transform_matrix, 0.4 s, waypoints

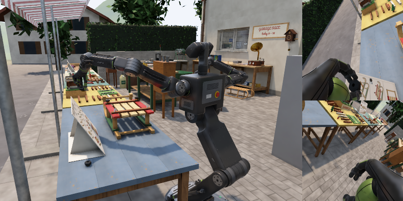R 384 -379 271, 1 0 -100, 99 10 1, 42, tips 15 18 124, 24 75 125, 6 75 125, -10 40 66, -22 39 60. L 451 672 327, 0 -1 -100, -97 -23 0, 24, tips 16 -26 124, 24 -65 125, 6 -66 125, -10 -43 56, -22 -42 51. Base. Camera -894 1112 592, 78 -58 -25, -60 -80 0
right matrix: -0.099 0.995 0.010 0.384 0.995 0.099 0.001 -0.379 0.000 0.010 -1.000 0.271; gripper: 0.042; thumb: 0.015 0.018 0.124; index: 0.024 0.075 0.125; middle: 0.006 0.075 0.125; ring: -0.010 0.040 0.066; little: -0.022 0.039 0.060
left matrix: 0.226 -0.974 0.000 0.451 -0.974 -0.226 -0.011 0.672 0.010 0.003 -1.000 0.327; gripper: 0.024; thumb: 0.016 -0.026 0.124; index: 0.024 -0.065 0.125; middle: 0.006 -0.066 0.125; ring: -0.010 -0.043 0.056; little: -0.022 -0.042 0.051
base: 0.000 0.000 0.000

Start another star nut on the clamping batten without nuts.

right matrix: -0.099 0.995 0.010 0.383 0.995 0.099 0.001 -0.379 0.000 0.010 -1.000 0.272; middle: 0.006 0.076 0.125; ring: -0.010 0.040 0.065
left matrix: -0.016 -1.000 -0.004 0.429 -1.000 0.016 -0.009 0.621 0.009 0.004 -1.000 0.328; gripper: 0.010; thumb: 0.018 -0.056 0.113; index: 0.022 -0.049 0.120; middle: 0.006 -0.053 0.119; ring: -0.011 -0.043 0.055; little: -0.021 -0.041 0.051
